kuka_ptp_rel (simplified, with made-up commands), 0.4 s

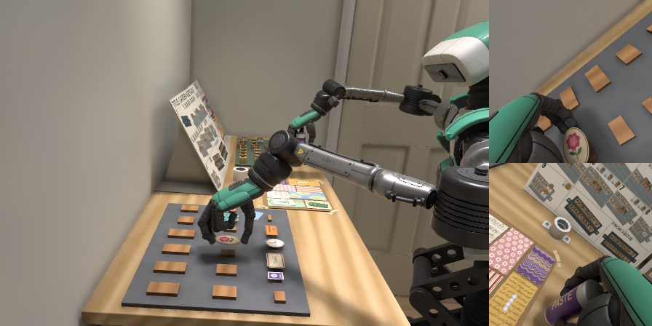R joints 113 61 -91 108 -97 65 -154, 562 -193 97, -8 -1 -100, 92 39 -8, 24, tips 15 25 124, 24 65 125, 6 64 125, -10 42 59, -22 40 53. L joints 93 85 -78 113 58 -69 57, 538 414 49, -1 2 -100, -92 -40 0, 50, tips 15 -13 125, 24 -79 125, 6 -78 125, -10 -41 64, -21 -39 58. Torso joints 157. Base. Camera 220 1129 440, 36 -89 -28, -92 -39 6

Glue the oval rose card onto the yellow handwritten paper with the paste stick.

R: GRIP(9.1)
R: SET_thumb({thumb_x 0.3, thumb_y 2.4, thumb_z -0.6})
R: SET_index({index_x -0.5, index_y -1.4, index_z -0.2})
R: SET_middle({middle_x 0.1, middle_y -2.0, middle_z -0.6})
R: SET_ring({ring_x -0.2, ring_y 1.2, ring_z -2.1})
R: SET_little({little_x -0.3, little_y 1.2, little_z -2.2})
L: PTP_REL {A1 0.17, A2 -0.05, A3 0.27, A4 -0.01, A5 0.23, A6 -0.36, A7 -0.18}
L: GRIP(48.6)
